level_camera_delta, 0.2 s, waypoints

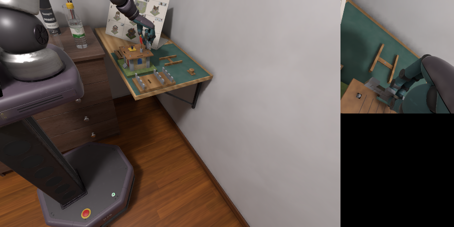R -89 371 848, 6 100 -6, 91 -3 41, 2, tips 15 37 124, 24 54 126, 6 55 125, -10 43 56, -22 42 51. Base. Camera 1293, 6 73 68, 100 -9 0

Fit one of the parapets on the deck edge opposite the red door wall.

R500503499503495502498t502510497i499493497m500495498r500500500l500500500 B500500500
